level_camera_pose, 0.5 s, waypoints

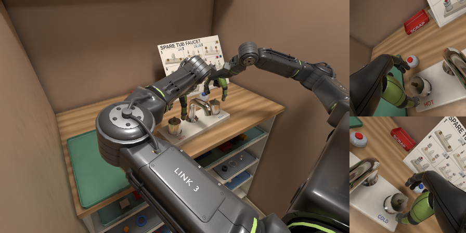R 174 390 722, 1 100 0, -69 1 72, 69, tips 15 5 125, 24 89 126, 6 89 125, -10 40 66, -21 39 60. L -4 386 582, 0 100 -1, 69 0 -72, 68, tips 15 -5 125, 24 -89 125, 6 -88 126, -10 -40 66, -21 -39 59. Base. Camera 505, -1 57 82, 100 1 0
R543597431501600500431501572069t500500500i500500500m500500500r500500500l500500500 L499597395500600499569500428068t500500500i500500500m500500500r500500500l500500500 B500500500

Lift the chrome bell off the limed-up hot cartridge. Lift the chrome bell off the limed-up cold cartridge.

R543610431501600500431501572065t500501500i499499500m500499500 L499610396500600499569500428066t500499500i500502500r500500501l501500500
